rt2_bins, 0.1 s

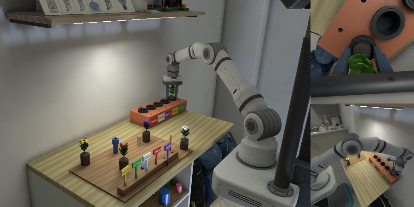R 684 -304 97, -1 -1 -100, 72 69 -1, 42. Base. Camera -215 1119 665, 55 -76 -35, -80 -59 3

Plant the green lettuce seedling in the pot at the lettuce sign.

0 128 128 128 128 128 128 141 128 128 128
